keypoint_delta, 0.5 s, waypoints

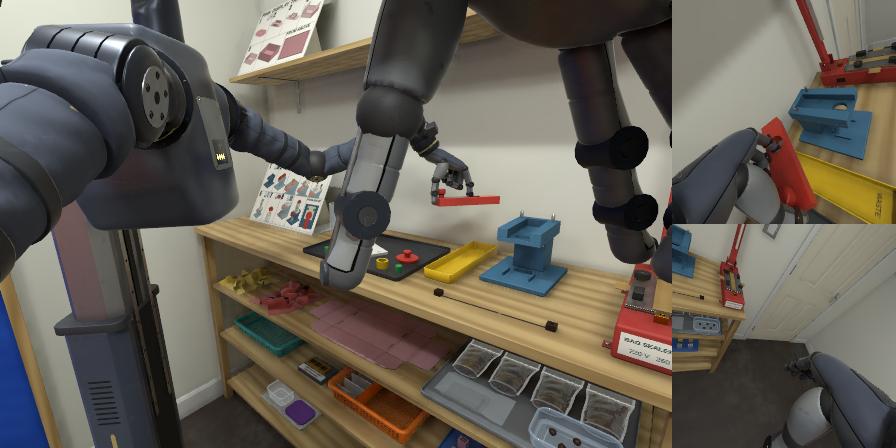R 60 43 121, 0 100 0, 100 0 7, 96, tips 15 -12 123, 21 106 124, 4 106 125, -13 107 122, -28 104 102. L 297 171 878, 0 100 -10, -100 -1 -9, 53, tips 15 -1 125, 15 -93 126, 6 -45 63, -10 -43 56, -22 -42 51. Base. Camera 348, -1 25 97, 100 4 0

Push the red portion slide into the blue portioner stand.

R500500500 L575494372551500464495499524t502460495i503542494m500500500r500500500l501500500 B500500500
